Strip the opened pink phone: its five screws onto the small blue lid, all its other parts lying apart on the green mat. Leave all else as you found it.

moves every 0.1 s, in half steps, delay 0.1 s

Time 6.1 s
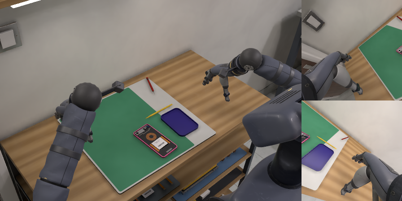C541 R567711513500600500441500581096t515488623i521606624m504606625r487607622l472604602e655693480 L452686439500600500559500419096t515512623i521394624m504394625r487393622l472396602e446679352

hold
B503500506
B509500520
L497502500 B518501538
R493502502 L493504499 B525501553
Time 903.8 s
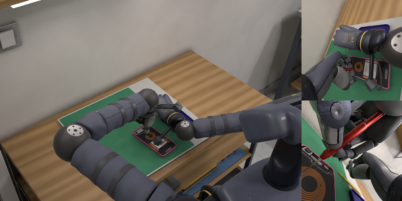C541 R507736516475564573448428545000t535565602i521542564m505540564r490538559l478538555e612711476 L502734479491598481499481402000t518464607i519443608m506455563r489457556l478458551e455665403

hold
L500504500498494499500
L500504500498490499500
L500504500500484500500
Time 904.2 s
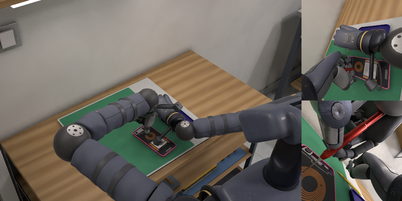C541 R507736516475564573448428545000t535565602i521542564m505540564r490538559l478538555e612711476 L502734479492598481500481402000t518464607i519443608m506455563r489457556l478458551e455665403

L501504498499480502500
L501504498499474502500
L498504499500470500500
L498504499500468500500
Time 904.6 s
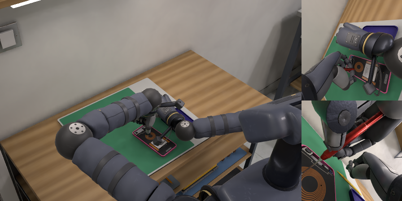C541 R507736516475564573448428545000t535565602i521542564m505540564r490538559l478538555e612711476 L502734479495598480515480403000t518464607i519443608m506455563r489457556l478458551e456664405

L498504499500468500500
L500504500500468500500
L501504498499468502500e513490513
L501504498499468502500
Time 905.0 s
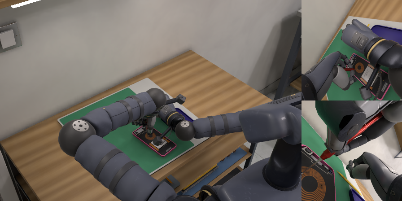C541 R507736516475564573448428545000t535565602i521542564m505540564r490538559l478538555e612711476 L502734479500598479537481409000t518464607i519443608m506455563r489457556l478458551e458664407

L500504500500468500500
L500504500498468499500
L500504497498468499500
L501504498500468500500
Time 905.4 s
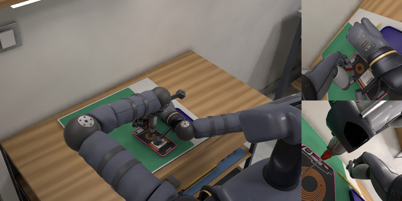C541 R507736516475564573448428545000t535565602i521542564m505540564r490538559l478538555e612711476 L502734479505598480557480420000t518464607i519443608m506455563r489457556l478458551e461663410

L501504498499468502500
L501504498499468502500
L501504498500468500500e516496516
L498504499500468500500
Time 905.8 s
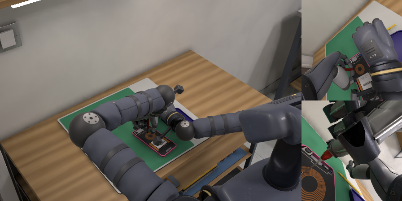C541 R507736516475564573448428545000t535565602i521542564m505540564r490538559l478538555e612711476 L503734479509598481574481436000t518464607i519443608m506455563r489457556l478458551e463663413

L498502499498466499500
L500502500498466499500
L500502500499468502500t500492495
L501502498499468502500
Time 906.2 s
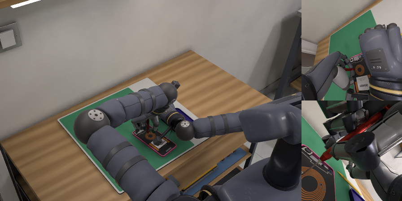C541 R507736516475564573448428545000t535565602i521542564m505540564r490538559l478538555e612711476 L503734479514598484588480456000t518464607i519443608m506455563r489457556l478458551e466663416

L501502498500468500500
L498502499500468500500
L498502499500468500500e514500511
L501502498500468500500
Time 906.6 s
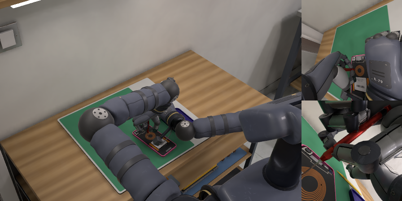C541 R507736516475564573448428545000t535565602i521542564m505540564r490538559l478538555e612711476 L503734479517598488596480478000t518464606i519443608m506455563r489457556l478458551e469664418

L501502498500468500500
L500502500500468500500
L500502500497470500500
L500502500497470500500
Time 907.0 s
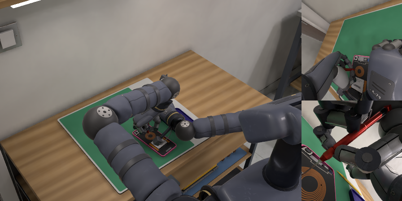C541 R507736516475564573448428545000t535565602i521542564m505540564r490538559l478538555e612711476 L503734479520598493598480501000t517464606i519444608m506455563r489457556l478458551e471665420

L500502500500470500500
L500502500500474500500
L500502500500482500500
hold
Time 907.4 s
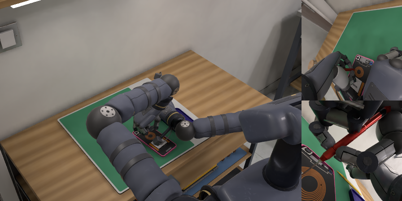C541 R507736516475564573448428545000t535565602i521542564m505540564r490538559l478538555e612711476 L504734479521598496596480522000t517464606i519444608m506455563r489457556l478458551e473666422

L500502500500498500500
hold
hold
L500498500
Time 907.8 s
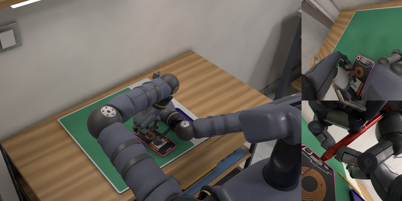C541 R507736516475564573448428545000t535565602i521542564m505540564r490538559l478538555e612711476 L504734479521598497595480526000t517464606i519443608m506455563r489457556l478458551e473666422

L500494500500502500500
L498494499500514500500t501492496i501504498e497486495
L497494500500530500500t500493497i500503499
L497494500500552500500
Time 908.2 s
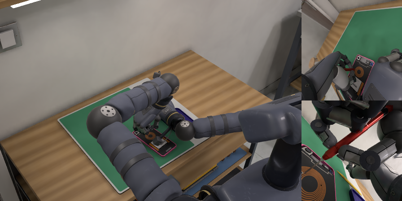C541 R507736516475564573448428545000t535565602i521542564m505540564r490538559l478538555e612711476 L503733479521598496596480522000t517464606i519443608m506455563r489457556l478458551e473665422

L499496502500572500500
L499496502500586500500t501493496i501504498
L499498502500594500500i501505498e467490468
L499500502500596500500t501492495i501505497
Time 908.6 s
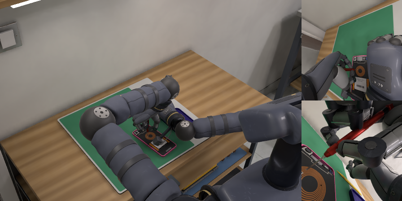C541 R507736516475564573448428545000t535565602i521542564m505540564r490538559l478538555e612711476 L503733479517598486594480473000t517464607i518443608m506455563r489457556l478458551e468663418

L499500502500598500500i501506497e462498461
L499500502501598498500
L499498502501598498500
L502500501500598500500e466508459
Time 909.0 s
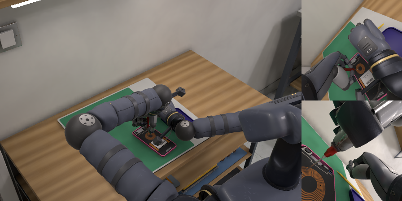C541 R507736516475564573448428545000t535565602i521542564m505540564r490538559l478538555e612711476 L502733479503598479551480416000t517464607i519443608m506455563r489457556l478458551e460663409

L502500501500598500500
L502498501500596500500
L500500503500594500500
L502500501500594500500
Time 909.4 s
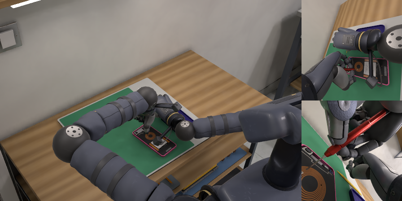C541 R507736516475564573448428545000t535565602i521542564m505540564r490538559l478538555e612711476 L502732480488598482482480404000t517464607i519443608m506455563r489457556l478458551e454666402

L500500500500594500500e496526499
L502500501501596498500
L503502500501598498500
L503502500500590500500e515528526
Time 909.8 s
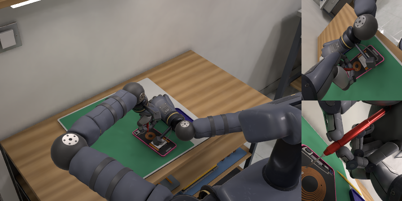C541 R507736516475564573448428545000t535565602i521542564m505540564r490538559l478538555e612711476 L502732480480598494424480439000t517464607i519443608m506455563r489457556l478458551e453672402

L503502500500576500500
L503502500500558500500
L500502500502540501500t501493496i501505498
L500502500502520501500i501504498
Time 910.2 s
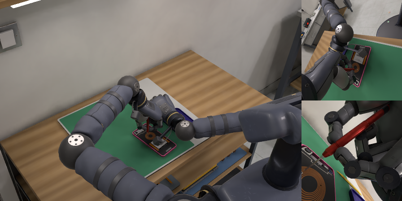C541 R507736516475564573448428545000t535565602i521542564m505540564r490538559l478538555e612711476 L502733481480598506402481490000t517464607i519443608m506455563r489457556l478458551e456678407

L500502500500504500500
L500500500499494502500e498492496
L500500500499490502500e498488496
L500500500500488500500
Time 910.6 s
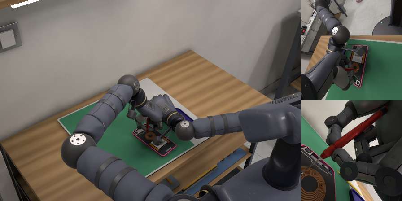C541 R507736516475564573448428545000t535565602i521542564m505540564r490538559l478538555e612711476 L502734481480598507402480497000t518464607i519443608m506455563r489457556l478458551e457678408

L501502498500486500500
L498500499500486500500
L498502499500488500500
L500502500500488500500
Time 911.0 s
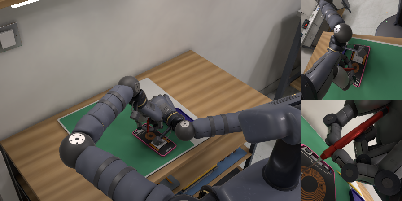C541 R507736516475564573448428545000t535565602i521542564m505540564r490538559l478538555e612711476 L502734481479598505403480487000t518464607i519443608m506455563r489457556l478458551e456677407

L500502500500490500500
L500502500500494500500
hold
Li501505498
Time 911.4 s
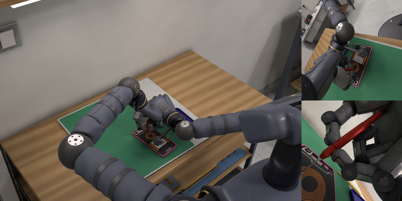C541 R507736516475564573448428545000t535565602i521542564m505540564r490538559l478538555e612711476 L502734481479598504404480480000t518464607i519443608m506455563r489457556l478458551e456677406

Lt501492496
hold
hold
L500502500500498500500
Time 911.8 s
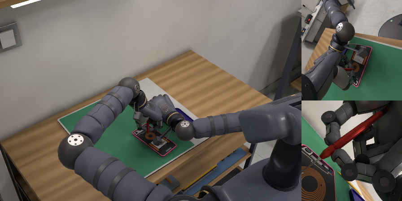C541 R507736516475564573448428545000t535565602i521542564m505540564r490538559l478538555e612711476 L502734481479598504404480480000t518464607i519443608m506455563r489457556l478458551e456677406

L499502502500496500500
L499502502500496500500
L499502502500496500500
hold
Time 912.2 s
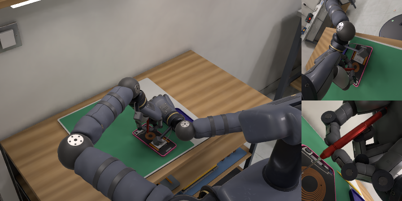C541 R507736516475564573448428545000t535565602i521542564m505540564r490538559l478538555e612711476 L502734481479598503404480478000t518464607i519443608m506455563r489457556l478458551e455677406

L500502500
hold
hold
hold
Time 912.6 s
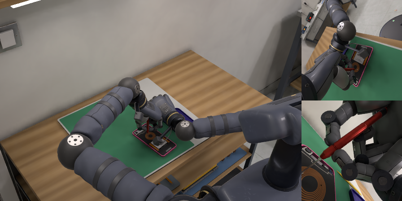C541 R507736516475564573448428545000t535565602i521542564m505540564r490538559l478538555e612711476 L502734481479598503405480477000t518464607i519443608m506455563r489457556l478458551e455677406

hold
L500504500500496500500
L500504500500490500500
L500504500500484500500
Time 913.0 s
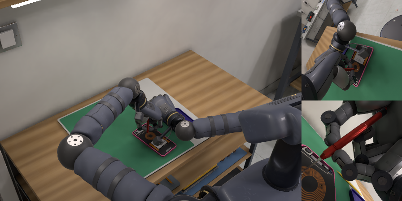C541 R507736516475564573448428545000t535565602i521542564m505540564r490538559l478538555e612711476 L502734481479598503405480475000t518464607i519443608m506455563r489457556l478458551e455677406

L497506500500480500500
L497506500500476500500
L497506500500472500500
L498506499500470500500e493488489
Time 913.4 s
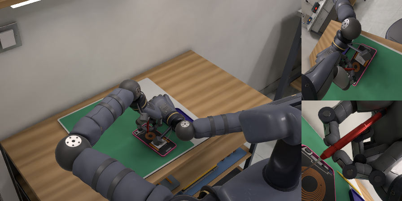C541 R507736516475564573448428545000t535565602i521542564m505540564r490538559l478538555e612711476 L502734481479598500410481460000t518464607i519443608m506455563r489457556l478458551e454676404

L498506499500468500500
L497506500500468500500
L498504499500470500500
L498504499500470500500
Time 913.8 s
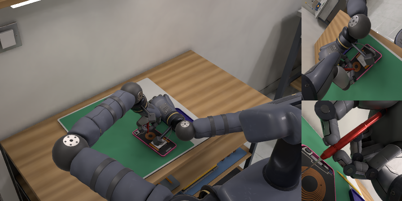C541 R507736516475564573448428545000t535565602i521542564m505540564r490538559l478538555e612711476 L502734481480598495422481440000t518464607i519443608m506455563r489457556l478458551e453673402

L498506499500468500500
L498506499499468502500
L498504499499470502500e501484498
L498506499500470500500
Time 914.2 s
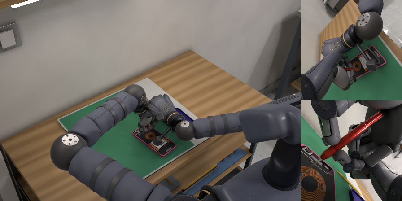C541 R507736516475564573448428545000t535565602i521542564m505540564r490538559l478538555e612711476 L502734480481598490438480424000t518464607i519443608m506455563r489457556l478458551e453671401

L498506499500470500500
L498504499500470500500
L498504499500470500500
L498504499499468502500
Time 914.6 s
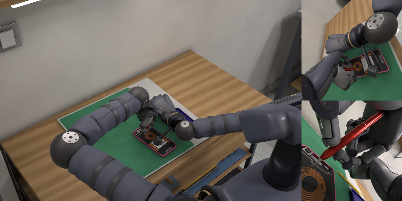C541 R507736516475564573448428545000t535565602i521542564m505540564r490538559l478538555e612711476 L502734480484598487456481412000t518464607i519443608m506455563r489457556l478458551e453669401

L498504499499468502500e505486504
L498506499500470500500
L498506499500470500500
L498504499500468500500
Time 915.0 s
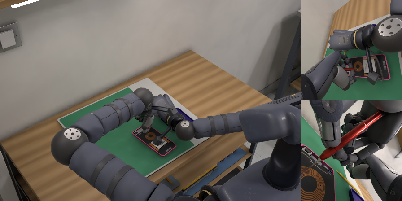C541 R507736516475564573448428545000t535565602i521542564m505540564r490538559l478538555e612711476 L502734480488598483477481405000t518464607i519443608m506455563r489457556l478458551e454667402

L500504500499470502500
L500504500499476502500
L500504500500484500500
L498504499500492500500
